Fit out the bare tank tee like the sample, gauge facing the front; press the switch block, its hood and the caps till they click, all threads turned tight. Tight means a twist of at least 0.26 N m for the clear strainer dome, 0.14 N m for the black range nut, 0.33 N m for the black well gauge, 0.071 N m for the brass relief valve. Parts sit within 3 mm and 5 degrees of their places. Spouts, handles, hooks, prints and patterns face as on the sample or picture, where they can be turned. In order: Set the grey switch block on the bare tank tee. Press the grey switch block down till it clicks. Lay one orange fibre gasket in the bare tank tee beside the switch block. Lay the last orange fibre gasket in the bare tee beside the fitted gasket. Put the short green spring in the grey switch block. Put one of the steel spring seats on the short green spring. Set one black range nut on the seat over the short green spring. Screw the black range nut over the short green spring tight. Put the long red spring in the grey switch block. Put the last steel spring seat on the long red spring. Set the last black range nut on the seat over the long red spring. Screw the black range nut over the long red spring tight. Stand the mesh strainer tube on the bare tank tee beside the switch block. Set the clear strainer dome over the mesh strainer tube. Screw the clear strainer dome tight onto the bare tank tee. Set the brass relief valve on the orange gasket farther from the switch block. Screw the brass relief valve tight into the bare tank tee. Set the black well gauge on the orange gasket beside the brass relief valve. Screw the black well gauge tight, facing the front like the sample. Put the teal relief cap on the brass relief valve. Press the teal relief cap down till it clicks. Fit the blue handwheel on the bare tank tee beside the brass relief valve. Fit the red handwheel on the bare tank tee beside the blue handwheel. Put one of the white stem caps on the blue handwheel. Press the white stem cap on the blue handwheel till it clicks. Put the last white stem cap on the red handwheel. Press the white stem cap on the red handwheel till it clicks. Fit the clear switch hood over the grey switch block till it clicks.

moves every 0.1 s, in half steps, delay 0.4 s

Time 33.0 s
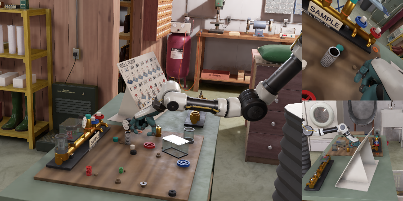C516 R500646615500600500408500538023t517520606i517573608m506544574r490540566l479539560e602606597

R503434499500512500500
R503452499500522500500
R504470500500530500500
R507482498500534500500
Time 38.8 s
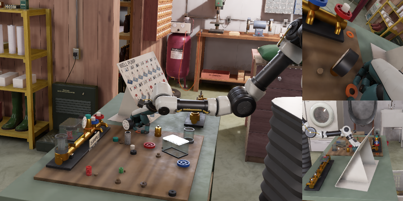C516 R496651634500600500426500568013t517526606i517566607m506544574r490540566l479539560e595606609

Rm500500497l501500497
Rt501503499i501496499m500500497r500500497
Rm500500497r500500497l501501498
Rm500500497l500500498
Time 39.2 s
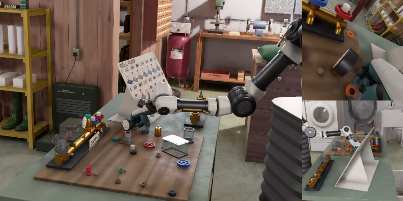C516 R496651633500600500426500568012t517527606i518565607m506544573r490540565l478539559e595606609

Rt500503498m500500497r500500497l500500498
Rm500500497l500500498
R501498498m500500497r500501497l500501498
R501488498
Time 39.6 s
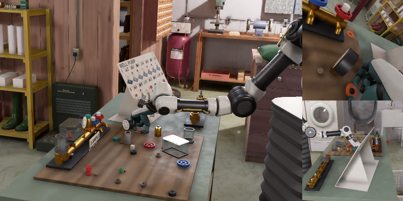C516 R496651633500600500426500568012t517528607i518565607m506544569r490540562l479540556e595606609

R501474498i500495499m500501498l500501498
R503456499
R503444499r500501499
R503422499
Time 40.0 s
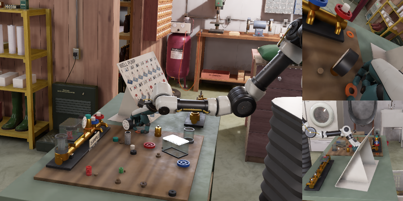C516 R496650633500600500426500568011t518528606i518565608m506544566r490541559l478540553e595606609

R502404501
R508392507500498500500
R516400519500494500500
R537426549500492500500
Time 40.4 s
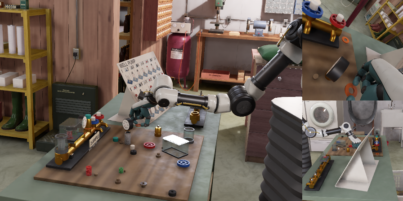C516 R496641633500600500426500568012t518528606i517565608m506545564r490542557l478541552e594606610

R557460576498488499500
R569482589498486499500
R567488586500486500500
R556490571501490498500
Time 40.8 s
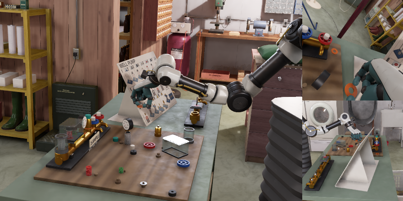C516 R498620636499600500425499566012t518528606i517565608m506545564r490542557l478541552e592603615

R541492550500492500500
R522496526
R508500507500498500500t499502499i501494497r499501499
hold
